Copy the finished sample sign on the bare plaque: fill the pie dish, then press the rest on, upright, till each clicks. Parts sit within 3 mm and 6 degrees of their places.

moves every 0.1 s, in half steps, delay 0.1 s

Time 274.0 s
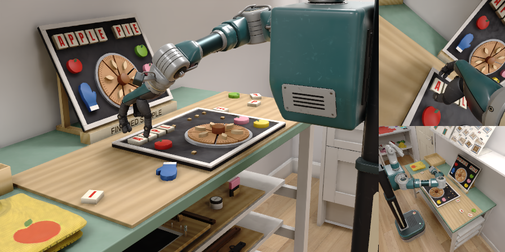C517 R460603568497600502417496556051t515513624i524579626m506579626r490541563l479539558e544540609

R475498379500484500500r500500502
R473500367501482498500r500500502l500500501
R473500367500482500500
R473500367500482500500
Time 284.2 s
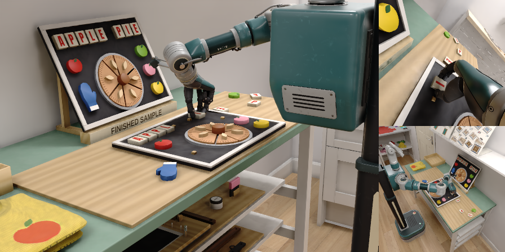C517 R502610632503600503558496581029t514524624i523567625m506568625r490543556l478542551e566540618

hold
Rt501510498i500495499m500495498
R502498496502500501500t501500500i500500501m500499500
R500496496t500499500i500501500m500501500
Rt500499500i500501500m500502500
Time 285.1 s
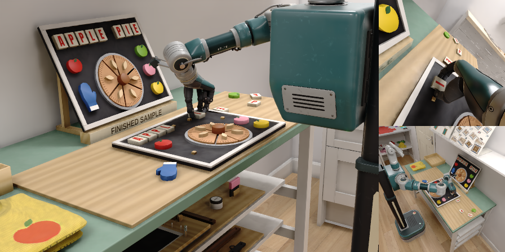C517 R502609632502600503558496581036t514521624i523571626m506572625r490543556l478541551e566540618

R495478491496500505500r500498507l501498506
R490482483491500507500r500500504l500499503
R482490475488500508500r500500503
R479496472485500509500r500500502l500500502
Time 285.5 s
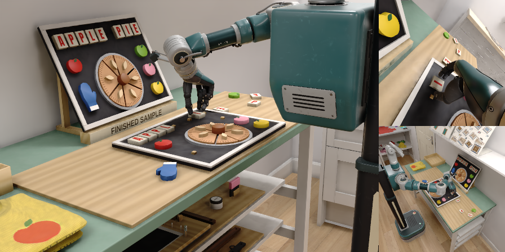C517 R500605629499600499558502581043t514518624i523576626m506575625r490541563l478539556e567538619

R487508479491500507500r500500502
R497516492r500500502
R501524498l501500502
R502528496t501500500m500501500r500499501
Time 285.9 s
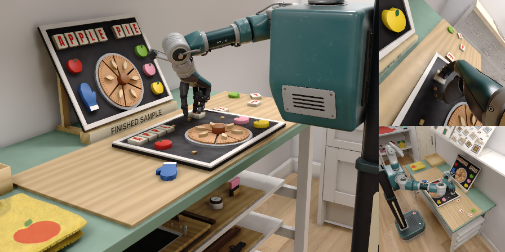C517 R498606626495600494558508581042t514518624i523575625m506575625r490541565l478539558e567539619

R500530496i501502500
R500524496
R500508496i501502501m501503501
R501490498i501503502m501503502
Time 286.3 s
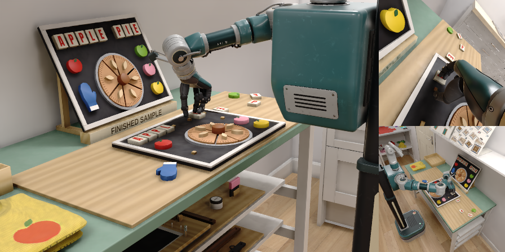C517 R498607627495600496558506581041t515518624i523574624m506574624r490540566l479539560e566540618

R511486511502500494500m500503502
R521488522512500492500m500501501
R522500520515500491500i500499499m500499499
R516512513509500493500
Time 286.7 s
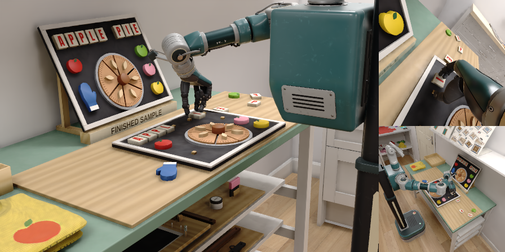C517 R500605630499600500558501581044t515518624i524577626m507577626r490540566l479539560e567539619

R507524505504500495500
R502528501
R501518498
hold
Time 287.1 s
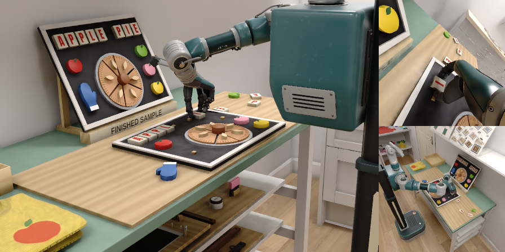C517 R501610632502600502558497581042t515519624i524576625m507576625r490540566l479539560e566540618

R502504496
Rt499498500
Rt499501500i500498500m500498500
R502500496t500503500i500496500m500496500
R502498496i500496500m500496500
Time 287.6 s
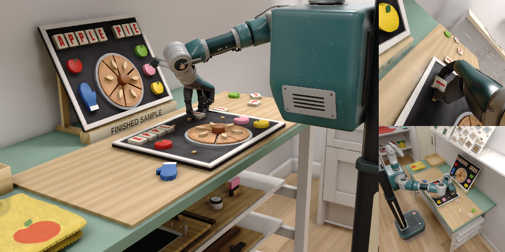C517 R501610632502600502558497581039t515520624i524574625m507574625r490540566l479539560e566541618

Rt500503500i500496500m500496500
Rt500503500i500496500m500496500
Rt500503500i500496500m500499500
R501498498t499503500i500501500m500501500
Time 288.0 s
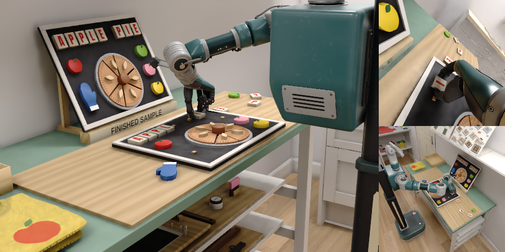C517 R502610632502600502558497581033t516523624i524570625m507571625r490540566l479539560e566541618

Rt499503500
Rt500503500i499497500m499497500
R501496498t501514497i499491499m499492498r500500498l500500498
Rt502524493i498486497m499487496r500500497
R502494496t502527491i498486496m500487495r500500497l501500497
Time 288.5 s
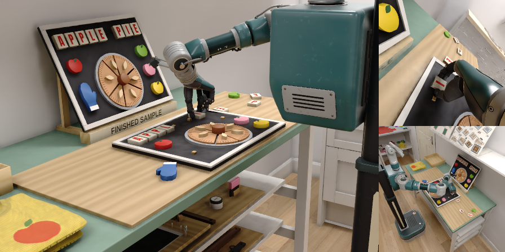C517 R502610632502600502558497581030t515525624i524569625m506570625r490540565l479539558e566540618

R502490496t503528490i498485496m500486495r500500497
Ri499485496r500500497l501500498
R501492498502500501500t502527491r500500497l500500498
Rr500500497l500500498
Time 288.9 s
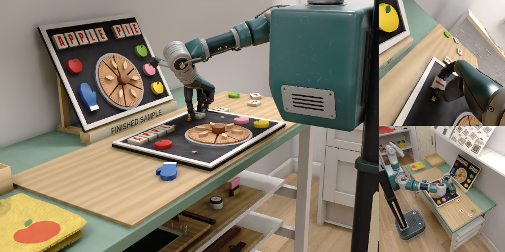C517 R502610632502600503558497581028t515526624i524569625m507569625r490540561l479539555e567540619

hold
Rt501521493i498489497m499490496l500500499
R499494497t500507498i499496499m500497499r500500501
R499496497t500499500i500501500m500501500l500500501
Rt500499500i501501500m500501500
R502498496t500499500i500502500m500502500
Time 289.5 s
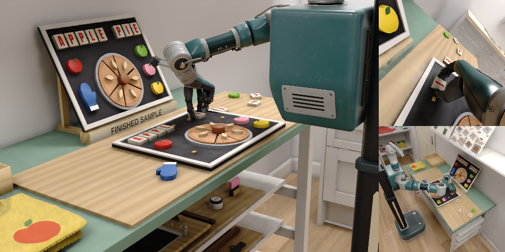C517 R502609632502600503558496581032t515523624i524570626m507571625r491540560l479539554e566540618

Rt500498500i500502500m500502500
R501498498t500494500i500505500m500505500r500500501l500500501
R501480498t500490500i500510500m500510500r500500502l500500502
R504462500t500491500l501499502
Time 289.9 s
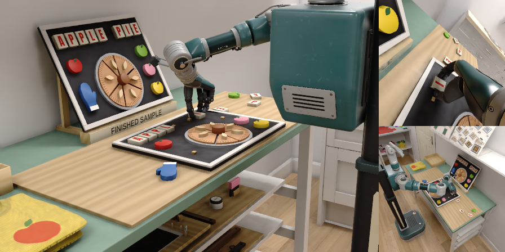C517 R502608632502600503558496581044t515517624i524576626m507577626r491540561l478539556e567540619

R522466514500498500500r500500502l501499502
R545482532t500498500r500500502l500500502
R572492556500496500500r500500502l500500502
R592496571500494500500r500500502
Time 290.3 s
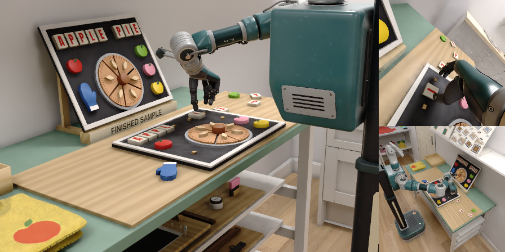C517 R510603639502600503557497582054t515512624i524581626m507582625r491540564l479539558e576537620

R602500577500494500500l500500501
R602500577500494500500r499500502
R599498578500494500500
R599498578500494500500
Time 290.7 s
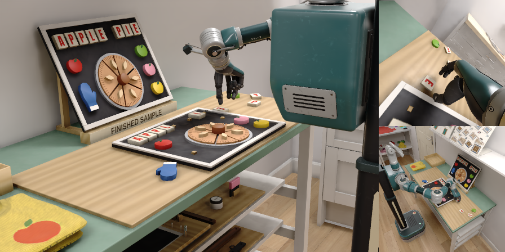C517 R531603656502600502553497585055t515512624i524581626m507582625r490540566l478539559e598536620

R599498578502494501500
R597498575502494501500e577498482
R572502556e551496487
R544506534500496500500
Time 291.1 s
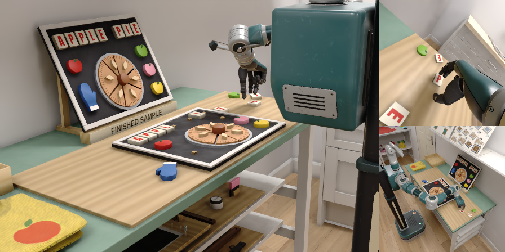C517 R549604671501600502550498587055t515512624i524581626m507582625r490540566l478539559e613536617

R521506513
R509504504
hold
hold
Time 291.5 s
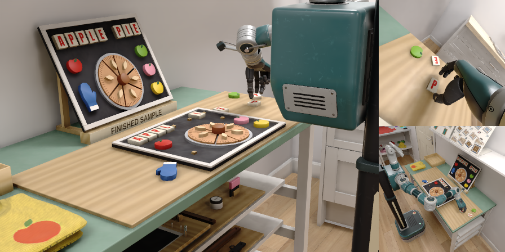C517 R552605673501600502549498587055t515512624i524581626m507582625r490540566l478539559e614536616

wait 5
R500500496
hold
hold
hold
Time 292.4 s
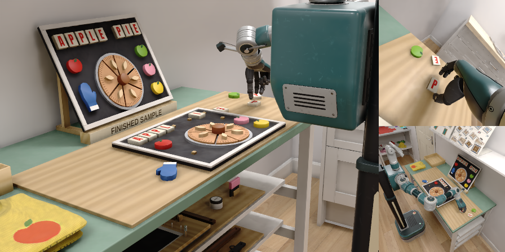C517 R552605673501600502549498587055t515512624i524581626m507582625r490540566l478539559e614536617

R498512499
R497526503
R497534501503500499500
R500530500
R501524498
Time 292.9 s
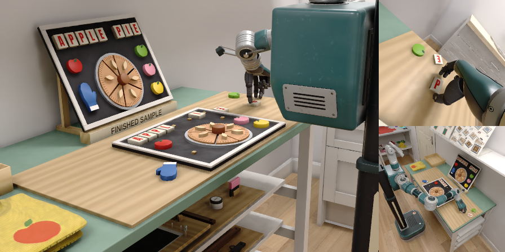C517 R551611674502600503549497587055t515512624i524581626m507582625r490540566l478539559e612538617

R501516498
R500508496
R502508496
hold
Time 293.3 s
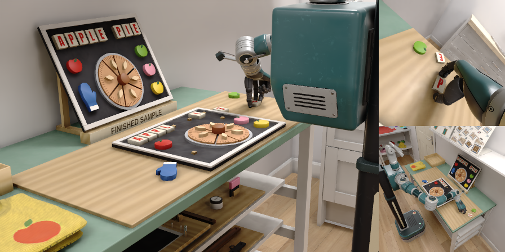C517 R551613674501600503549497587054t514513624i524581626m507582625r490540566l478539559e612538617

hold
R502502496t501503501i500497500m500497500
R500496496t501505501i500495500m500495500
Rt501505500i500495500m500495500
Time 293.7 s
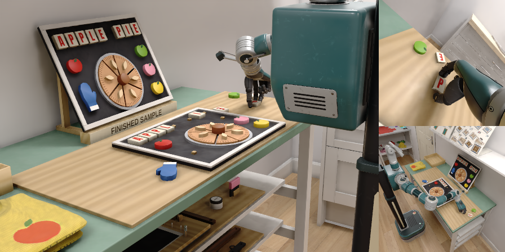C517 R551613674501600502549498587052t514513625i524580626m507580626r490540566l478539559e612538617

Ri500494500m500495500
Rt500504500i500494500m500495500
R502496496500500500500t500504500i500494500m500495500
Rt500504500i500494500m500494500
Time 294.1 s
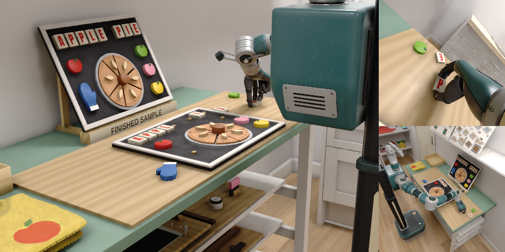C517 R551613674502600503549497587041t515517625i524572626m507573626r490540566l478539559e612538617

Ri499497499m500498499
Rt501512498i499495498m499496498r500501498l501501499
Rt502520496i499492498m499493497r500500497l501500497
R501496498t502522495i499490498m500491497l501500497
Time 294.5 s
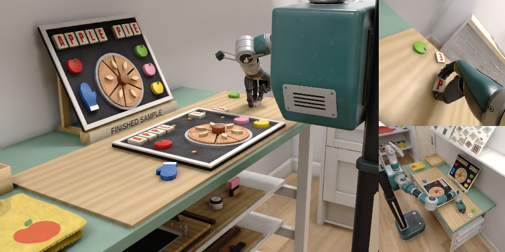C517 R551612674502600502549497587038t515518625i524571625m506572625r490540565l479539559e612538617

R501478498t502522495i499489498m500490497r500500497l501500497
R498460495500498500500t501521495i499488497r500500497
R484450482500488500500r500500497l500500498
R465452466500474500500r500500497l500500498
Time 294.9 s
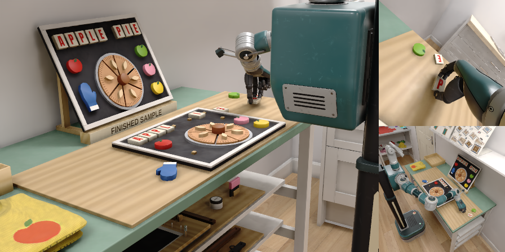C517 R551607673502600502548497588037t515519624i524571625m507572625r490540561l479539555e614537617

R438468441500456500500
R417484424500440500500t502521495r500501497l500501498
R405496415500432500500e491496505
R405498415500432500500e486496507
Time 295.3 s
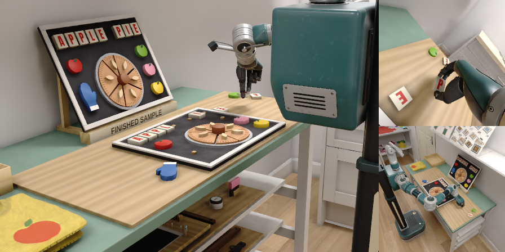C517 R537602661501600503515497599037t515519624i524570625m507571625r490540558l478540552e614536617

R405498415500432500500r500501499l500501499e480496507
R406498413498432499500e475498509
R406498413497432501500e470498509
R406498413497430501500r500501499l500501499e464498509
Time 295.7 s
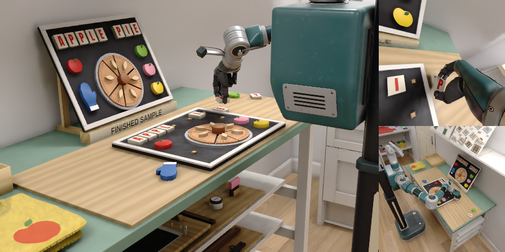C517 R517602644501600502467498594037t515519624i524570625m507571625r490541557l478541551e608535619

R405498415499430502500
R410500419499434502500
R434512440499452502500r499502499
R461522464499472502500
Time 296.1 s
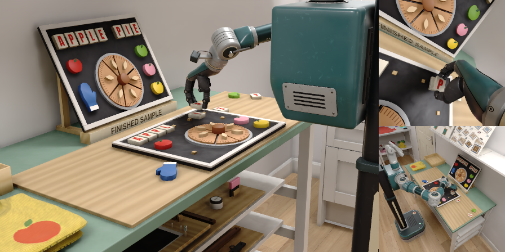C517 R501602628500600502431499572037t515519624i524570625m507571625r490542556l478542551e600535620

R484520482499488502500
R495510491500496500500
hold
R501502498500500500500
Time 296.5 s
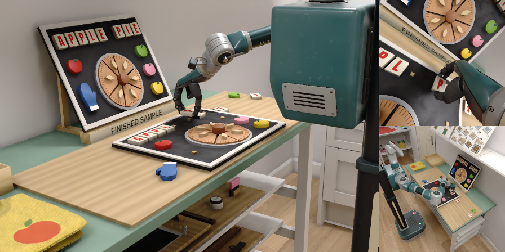C517 R495606623499600501422499562037t515519624i524570625m507571625r489543555l478542550e596536621

hold
hold
hold
R501504498498500499500
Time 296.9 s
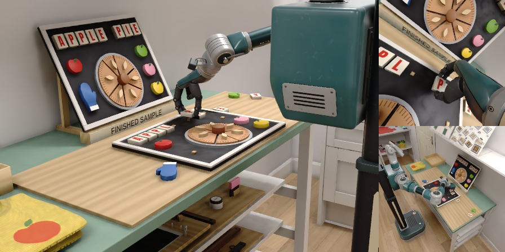C517 R495606624499600501422499562037t515519624i524570625m507571625r489543555l478542550e596537621

R501510498496500498500
R501510498496500498500e495496502
R499506497
R499504497
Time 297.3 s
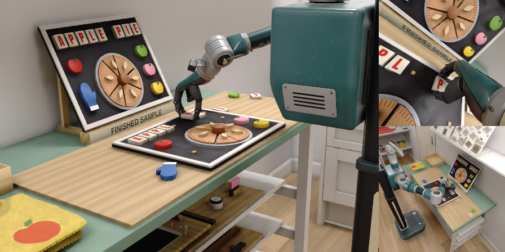C517 R495608624500600499422501562037t515519624i524570625m507571625r489543555l478542550e595536621

R502508496
R501510498
R501510498
R501506498
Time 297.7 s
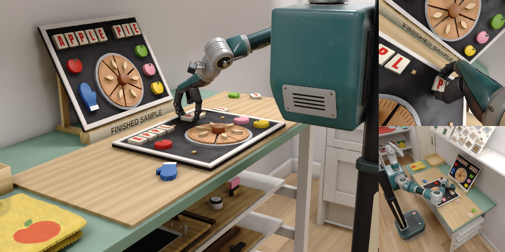C517 R495610624500600499422501562037t515519624i524570625m507571625r489543555l478542550e595537621

hold
hold
Rt503522495i498489498
hold
hold
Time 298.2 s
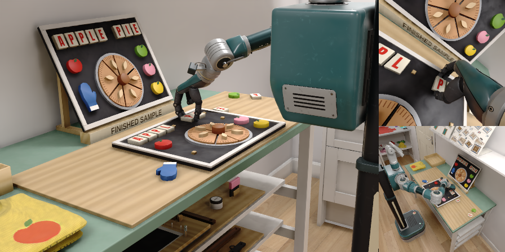C517 R495610624500600499422501562037t515519624i524570625m506571625r489543555l478542550e595537621

R502500496504500502500t501511498i499494499m500495499
R502496496507500505500t499500500i501500500m501500500
R502496494t499499500i501501500m500501500
Rt500499500i500502500m500502500
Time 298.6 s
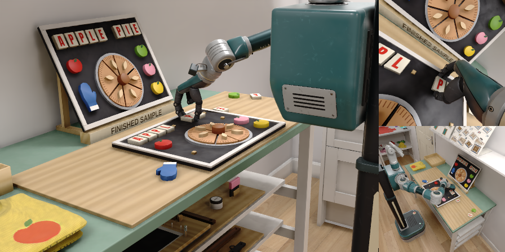C517 R495610624498600502422497562040t515517625i524572626m507572625r489543555l478542550e596537621

R503496497t500499500i500502500m499502500
R503494497t500498500i500502500m500502500
R502488496t500495500i500507500m500506500r500498504l501498503
R502482496t500497500m500505500l500499503
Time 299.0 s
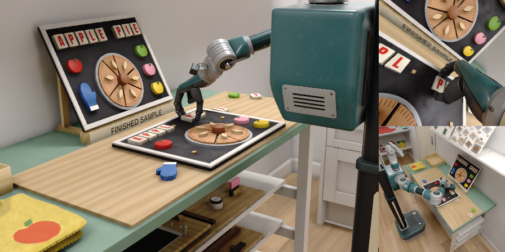C517 R496609623498600502422497562046t515515625i524576626m507576625r490543556l478541551e597537621

R508478490497500497500r500498507l501498505
R518480482493500491500r500500504l500499503
R528488475490500487500r500500504l501498503
R530496474490500487500l501499503
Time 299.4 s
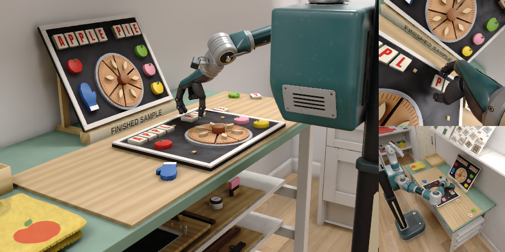C517 R499605621503600498422504562052t515513624i524580626m506580625r490541563l478539556e598535620

R521506481493500491500r500500502
R508514490r500500502
R501524498l500500501
R501528498r500499501
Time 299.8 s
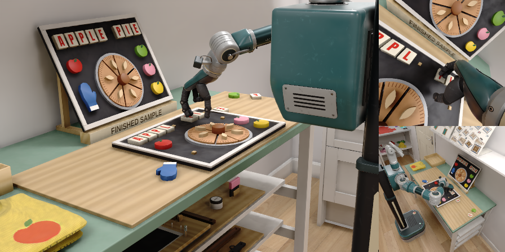C517 R502607618506600495422508562050t515513624i524578625m506578625r490541565l479539559e599535620

R503528497i500502500m500502501
R505524498m500503501
R506506496m500504501
R503490499498500495500i500504501
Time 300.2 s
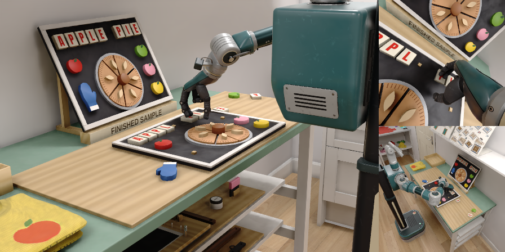C517 R502607618505600496422507562050t515513624i524578625m506578625r490540566l478538559e599536620

R487486510504500502500i500503501m500504501
R470488520511500511500m500501500
R471502518512500514500i500499500m500499500
R479516513509500510500
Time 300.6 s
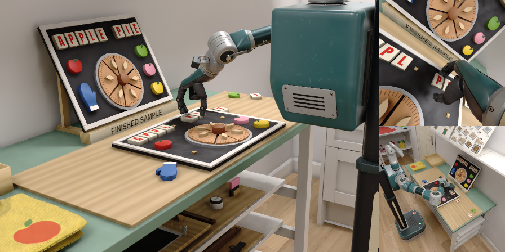C517 R497606622500600500421500562053t515513624i524581626m506581625r490540566l478538559e598536620

R491524507e493506501
R496526500e493502501
R499516497
hold
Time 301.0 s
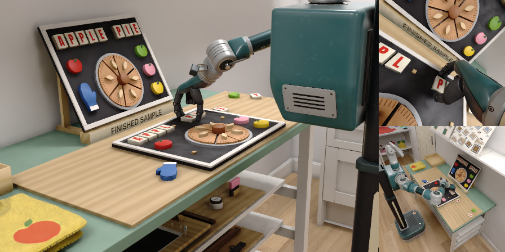C517 R496610623498600502421497562052t514513624i524580626m506580625r490540566l478538559e596537621

Rt501501500
hold
Rt501503500i500497500m500497500
R501500498t500505500i500495500m500495500
R501498498i500495500m500495500
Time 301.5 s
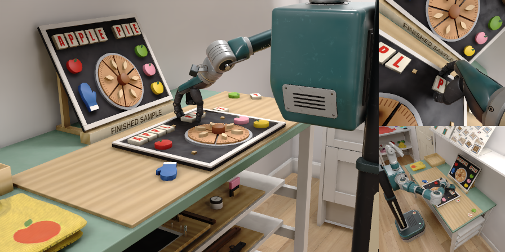C517 R496610623498600502421498562050t515514624i524578626m506579625r490540566l478538559e596537621

R501496498t500505500i500494500m500495500
Rt500504500i500494500m500495500
Rt500504500i500494500m500495500
Rt500501500i500498500m500499500
Rt501511498i499494498m500495498r500500499l501501499
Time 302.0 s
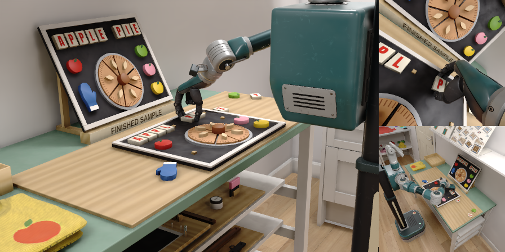C517 R496610623498600502421497562039t515519624i524572626m506573626r490540566l479539559e596537621

Rt502522495i498488497m500489496r500500497l501501498
Rt503528492i498485496m500486495l501500497
R501494498r500500497l501500497
R501492498t503528492i499483496m499485495r500500497
R501490498r500500497l500500498
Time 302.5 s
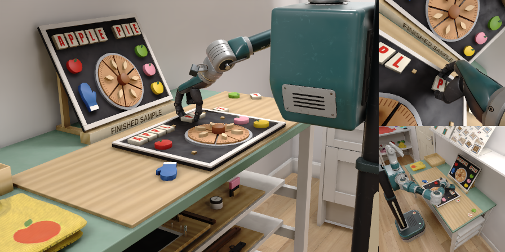C517 R496610623498600502421498562036t515521624i524572626m507572625r490540562l479539555e596537621

Rr500500497l500500498
hold
Rr500501497l500501498
hold
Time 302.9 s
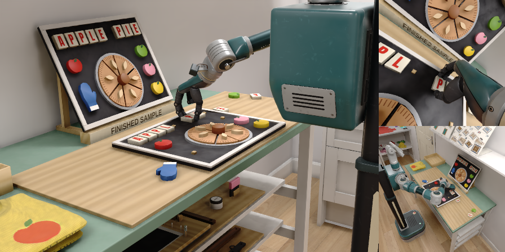C517 R496610624498600502421497562036t515520624i525571626m506572625r490540559l479540553e596537621

Rt502522495i498488497m499489497
R500494496t500508499i499496499m500496499r500499501l500500501
R500496496t500499500i500501500m500501500
Rt500499500i500501500m500501500l500499501
R502498496t500499500i500502500m500502500
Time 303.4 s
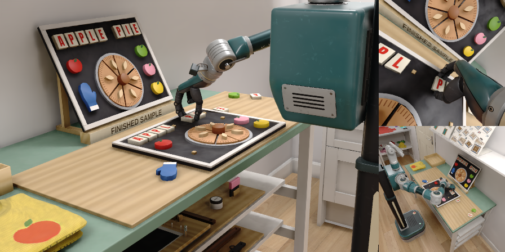C517 R496609623498600502421497562040t515518625i524573626m506573626r490540559l478540553e596537621

Rt500498500i500502500m500502500
R503498497t500495500i500506500m500505500r500500501l501500501
R503480497t500494500i500508500m500507500r500500503l501500503
R504464500500502500500l501500503
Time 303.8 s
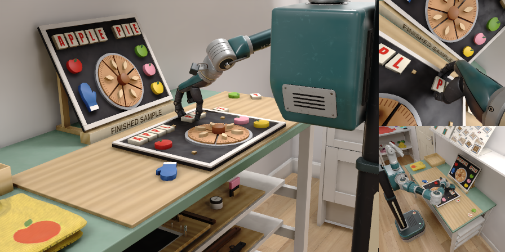C517 R496609623498600502421497562048t515515625i524577626m506578626r490540559l479539554e597536620

R518466518500508500500r500500502l500500503
R539482542500514500500i499500500r500500502l500500503
R563494572500522500500r500500502l500500502
R577498591500528500500r500500502l500500502
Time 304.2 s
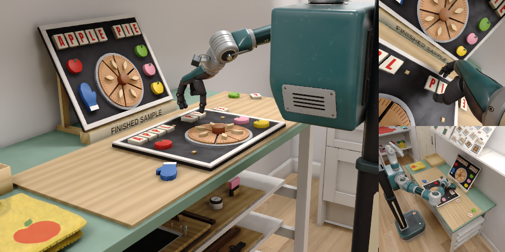C517 R500603628498600502425497566055t515512625i524582626m506582626r490539563l479539557e601535620

R586498601500532500500r500500502
R586498601500532500500
R586500601500532500500t500501500r500501501
R586500601502534501500r500501501
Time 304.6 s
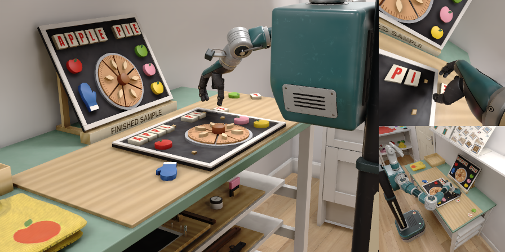C517 R518603651498600502443497582055t515512625i523581626m506582626r490539565l478539559e616536616

R586498601502534501500
R587498599501532498500
R586498601501532498500e512496496
R586498601500532500500e507496499
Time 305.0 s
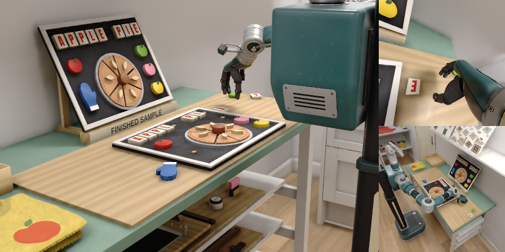C517 R536603672499600502463498593054t515512625i523581626m506582626r490540566l478539559e621537614

R586498601502532501500e499498502
R582498595502532501500e491502505
R562502569503524499500e486502507
R537506541501514498500e484502508
